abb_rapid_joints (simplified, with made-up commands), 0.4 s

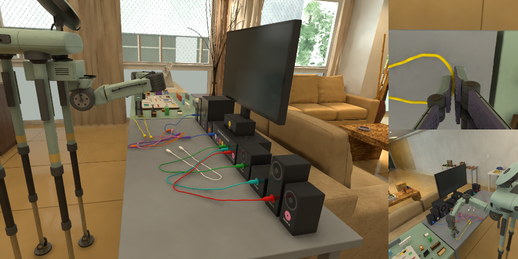R joints 1 102 -89 111 102 -87 110, 487 376 63, 0 -1 -100, 0 100 -1, 2. Torso joints 587. Base. Camera 477 -1248 487, 23 92 -32, 97 -23 4
MoveAbsJ [1.1,102.1,-88.7,111.4,101.9,-87.3,110.1], v10, fine, tool0;
g_MoveTo 2.5;
Set_torso [587.1];
Set_base [0.0,0.0,0.0];

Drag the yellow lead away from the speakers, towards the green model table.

MoveAbsJ [-2.2,99.4,-93.0,107.2,97.9,-84.5,109.0], v150, fine, tool0;
g_MoveTo 0.0;
Set_torso [585.6];
Set_base [-0.1,0.1,0.0];
